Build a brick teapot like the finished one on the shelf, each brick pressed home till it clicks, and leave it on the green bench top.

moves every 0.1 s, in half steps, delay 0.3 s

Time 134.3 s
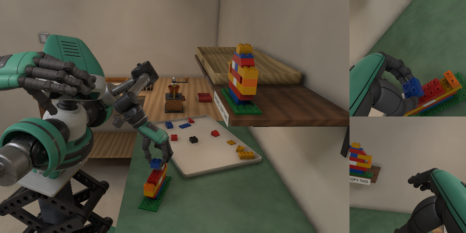C522 R448536368565570530576441472096t515488623i521606624m504606625r487607622l472604602e370597366 L483619445501600499403501525026t515473624i524433625m506433625r490457556l478458551e466568537

L501524503
L501516503
L499508502
L499506502
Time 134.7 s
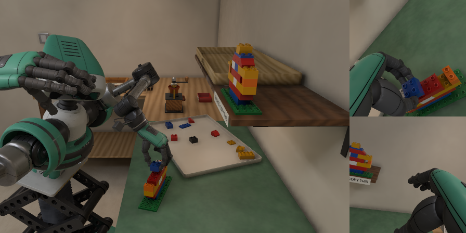C522 R448536368565570530576441472096t515488623i521606624m504606625r487607622l472604602e370597366 L483624446500600499403501525026t515473624i524433625m506433625r490457556l478458551e467570538

L500510500
L500514500e497496497
L500516500e501502498
L500522500e502504496
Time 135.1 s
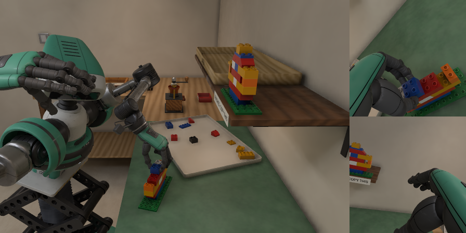C522 R448536368565570530576441472096t515488623i521606624m504606625r487607622l472604602e370597366 L483626447500600499403501525026t515473624i524433625m506433625r490457556l478458551e467571538

L500522500
hold
hold
L500510500t503477492i498513496m500510496
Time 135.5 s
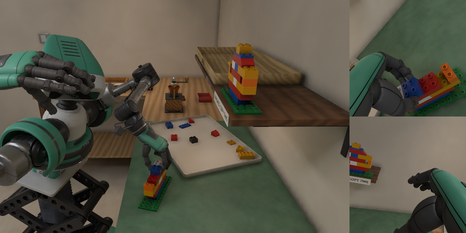C522 R448536368565570530576441472096t515488623i521606624m504606625r487607622l472604602e370597366 L483627446501600498403501525025t515473624i524433625m506433624r490457556l478458551e467571538

L500504500t501492498i499504499m500504499
L500502500t500501500i500499500m500499500
L499496502t500501500
L499472502t500501500i500498500m500498500
L506448505t500501500i500498500m500498500
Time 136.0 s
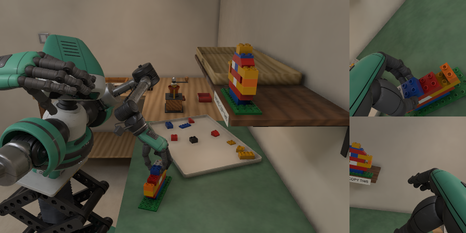C522 R448536368565570530576441472096t515488623i521606624m504606625r487607622l472604602e370597366 L483627446501600498403501525026t515474624i523433625m506432624r490457556l478458551e467571538

L542446524499496497500t500505500i500495500m500495500r500501501l500501501
L580466545500492496500i500496500m500496500r500501502
L611490561500490496500t500503500m500498500r500502506l501502505e508510554
L621508568499490493500r500501504l501501504e509516552
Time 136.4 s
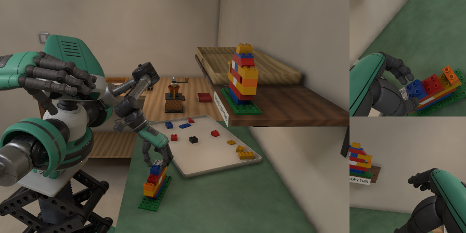C522 R448536368565570530576441472096t515488623i521606624m504606625r487607622l472604602e370597366 L483622447500600499403501525031t515476624i523430625m506430625r490457556l478458551e467569539

L622520569499488493500l501502504e510522551
L618530569500488491500r500502503l501501503e512530547
L619534567500490491500r500502503e512532536
L619540567500490491500r500501503e509530533
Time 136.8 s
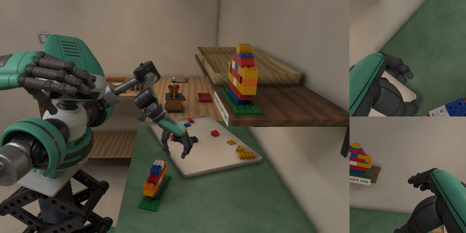C522 R448536368565570530576441472096t515488623i521606624m504606625r487607622l472604602e370597366 L499618456503600498402503520039t514480624i523427625m506426625r490459560l478460554e468571549

L615540566499490493500l500500502
L612540564499490493500r500499501
L615526566499488493500r500499501
L621508568500488491500r500499501
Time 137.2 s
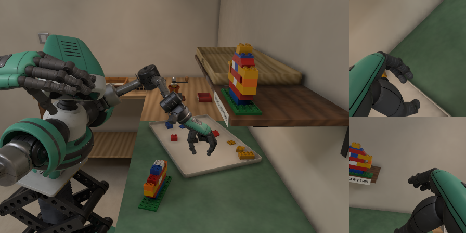C522 R448536368565570530576441472096t515488623i521606624m504606625r487607622l472604602e370597366 L527625472509600499401509512039t514480624i523426625m506427625r490461564l479461558e470577557

L623500567500488491500e509518484
L621504566500488491500
L618508565500490491500
L611512561501490492500
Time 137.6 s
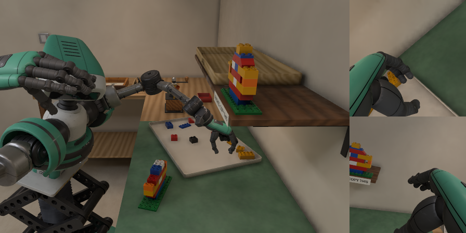C522 R448536368565570530576441472096t515488623i521606624m504606625r487607622l472604602e370597366 L550631486513599499401513504039t514480624i523426625m506427625r490460565l479462559e472584559

L594512549501492492500
L569510536501494494500
L538504517500496496500
L514500504
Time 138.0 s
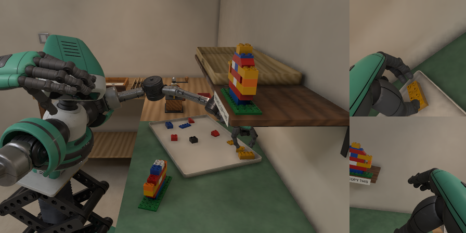C522 R448536368565570530576441472096t515488623i521606624m504606625r487607622l472604602e370597366 L574632500518598501402518497039t514480624i523426625m506427625r490460566l479462559e475590552

hold
hold
hold
hold
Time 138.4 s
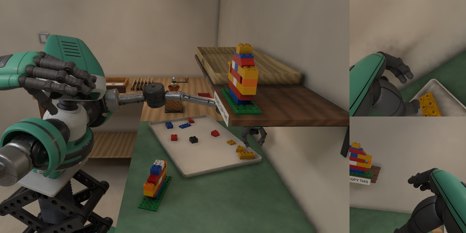C522 R448536368565570530576441472096t515488623i521606624m504606625r487607622l472604602e370597366 L584634506520598502402520494039t514480624i523426625m506427625r490460566l479462559e476595545

hold
L501498498
hold
hold
hold
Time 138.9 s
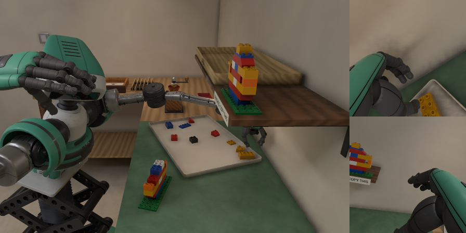C522 R448536368565570530576441472096t515488623i521606624m504606625r487607622l472604602e370597366 L584634505520598502402520494039t514480624i523426625m506427625r490460566l479462559e476595545

L495514498498500499500
L491528496
L491532496
L496526498
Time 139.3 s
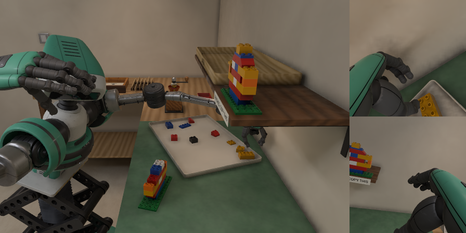C522 R448536368565570530576441472096t515488623i521606624m504606625r487607622l472604602e370597366 L584634505520598502402520494039t514480624i523426625m506427625r490460566l479462559e476595544

L500518500
L498512499
L488504497
L476502496e498484523
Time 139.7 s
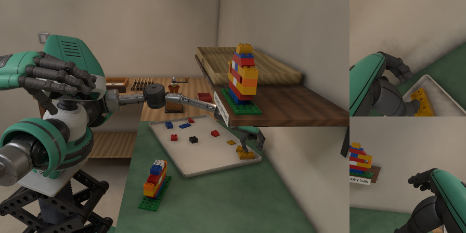C522 R448536368565570530576441472096t515488623i521606624m504606625r487607622l472604602e370597366 L583640504521598501402521493039t514480624i523426625m506427625r490460566l479462559e476596547

L469500495t501500500e496478529
L468498494
L468500494
L472498494
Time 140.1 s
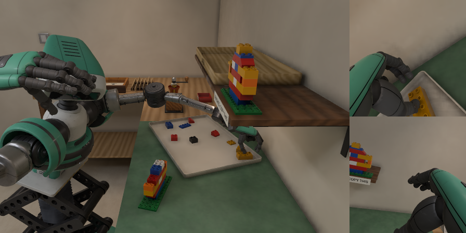C522 R448536368565570530576441472096t515488623i521606624m504606625r487607622l472604602e370597366 L580641503521598501402521493038t515480624i523426625m506427625r490460566l479462559e476596549

L482500496
L492498499
L499494502
L500488500
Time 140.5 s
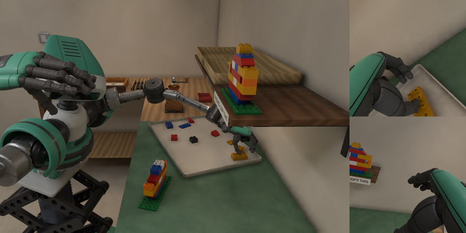C522 R448536368565570530576441472096t515488623i521606624m504606625r487607622l472604602e370597366 L574641502521598501402521493038t515479624i523426625m506427625r490460566l479462559e475592555

L500484500
L500480500
L500486500
hold
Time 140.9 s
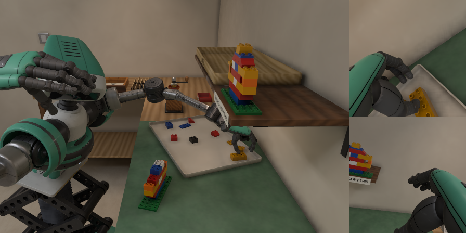C522 R448536368565570530576441472096t515488623i521606624m504606625r487607622l472604602e370597366 L574640502521598501402521493038t515480624i523426625m506427625r490460566l479462559e475592555

hold
hold
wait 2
L499498502
hold
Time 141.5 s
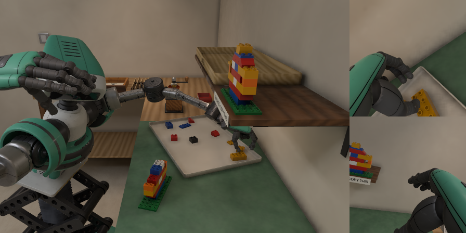C522 R448536368565570530576441472096t515488623i521606624m504606625r487607622l472604602e370597366 L574638502521598501402521493038t515480624i523426625m506427625r490460566l479462559e475591555

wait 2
L497494501502510501500t500501500m501499501
L497490501505522502500
L496490500511536505500
L494492499515544505500
L492494499516552503500e498502519
L493496501516556503500e496502518
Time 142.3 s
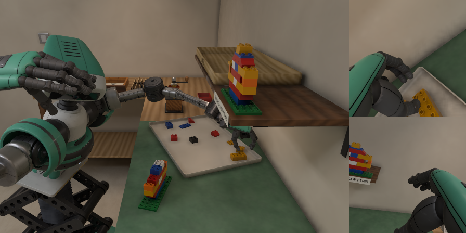C522 R448536368565570530576441472096t515488623i521606624m504606625r487607622l472604602e370597366 L573637502520598501402520501039t515480624i523426625m507426625r490460566l479462559e474591557

L492496499517556501500
L491498500518556499500
L489500500519556498500
L491500500518556495500
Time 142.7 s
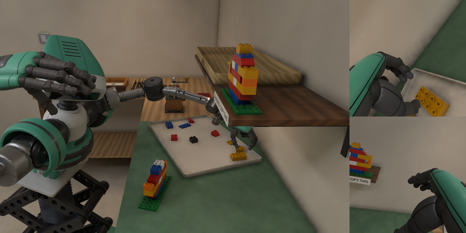C522 R448536368565570530576441472096t515488623i521606624m504606625r487607622l472604602e370597366 L572636502519598506408515536039t515480624i523426625m507426626r490460566l479462559e474591560

L490502498517556492500
L489502500517556492500
L490502502516556490500
L488504501514556489500
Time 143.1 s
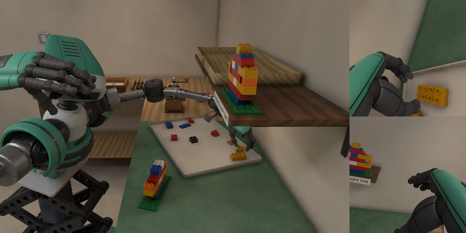C522 R448536368565570530576441472096t515488623i521606624m504606625r487607622l472604602e370597366 L570635502522597510426510566039t515480624i523426625m507426626r490460566l479462559e474595562

L490504502512554488500
L491506500510550487500e500510500
L493508501508540488500
L493508501506530492500
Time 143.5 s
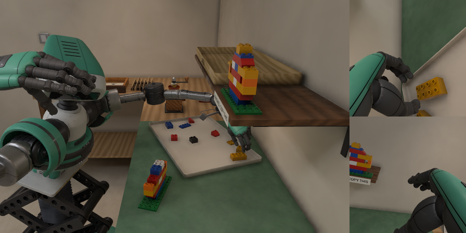C522 R448536368565570530576441472096t515488623i521606624m504606625r487607622l472604602e370597366 L569636502534594510461505592039t515480624i523426625m507426626r490460566l479462559e474599563

L495506502503518497500
hold
hold
hold
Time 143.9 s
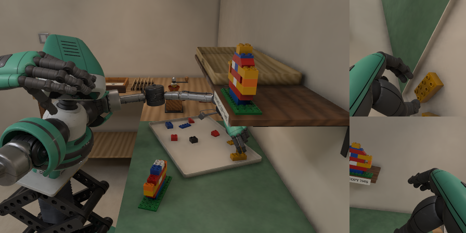C522 R448536368565570530576441472096t515488623i521606624m504606625r487607622l472604602e370597366 L568637502543590504490501599039t515480624i523426625m507426626r490460566l479462559e475601563

L503506499501486498500t500499500i500501500m500502500
L506514496501474498500t500496500i500502500m499503499l500499500
L505524498501478498500t500499500i500501500m500501500
L503530499
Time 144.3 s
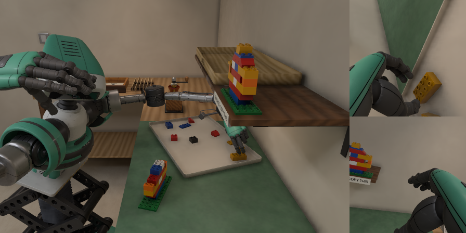C522 R448536368565570530576441472096t515488623i521606624m504606625r487607622l472604602e370597366 L567637502543590503493500600039t515480624i523426625m507426626r490460566l479462559e475601563

L501534503
L500530500
L499518502
L498506499
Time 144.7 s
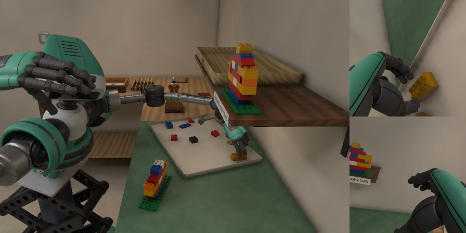C522 R448536368565570530576441472096t515488623i521606624m504606625r487607622l472604602e370597366 L568642502544590509480500598036t515479624i523428625m507427625r490460566l479461559e474602564

hold
hold
hold
Lt500496500i500505500m500506500
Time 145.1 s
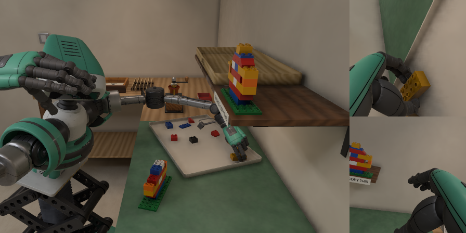C522 R448536368565570530576441472096t515488623i521606624m504606625r487607622l472604602e370597366 L568646502544590509480500598037t515479624i523428625m507427626r490460566l479461559e474604565

hold
Li500505500m500506500
Lt500501501i500505500m500506500
Lt500495499i500503499m499503498
Lt502480495i499508497m499508496r500500498l500500498
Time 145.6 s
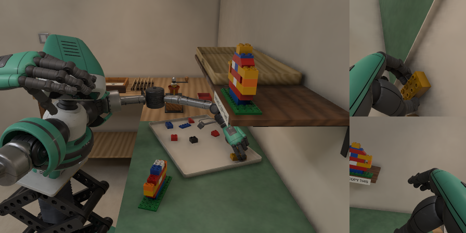C522 R448536368565570530576441472096t515488623i521606624m504606625r487607622l472604602e370597366 L568646502544590509480500598030t515477624i523432626m507432626r490460566l479461559e474604565

Lt503467488i498512496m499512494r500500497
Lt504465487i498515495m499515494l501500497
L499484502t503466487i498517495m499516493r500500497
L499458502m500517493r500500497l501499498
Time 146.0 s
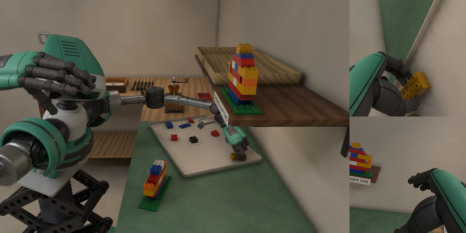C522 R448536368565570530576441472096t515488623i521606624m504606625r487607622l472604602e370597366 L568646502544590509480500598027t515476624i523434625m506434625r490460565l479461559e474604565

L482442485500494500500l500500498e494464508
L448444459498482499500r500500497l500500498
L416456438500470500500
L399464423500464500500r499499497l500499498
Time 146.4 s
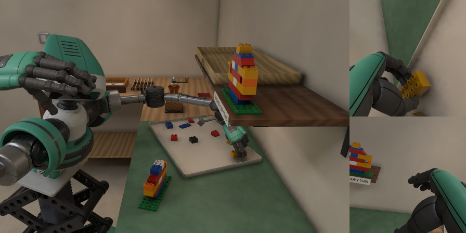C522 R448536368565570530576441472096t515488623i521606624m504606625r487607622l472604602e370597366 L568641502544590509480500598025t515474624i523434625m507434625r491460561l479460555e474603565

L392472418499462502500
L389482415497460501500e495448473
L393480416497460501500r500499499l500499498e498446455
L396466420498462499500
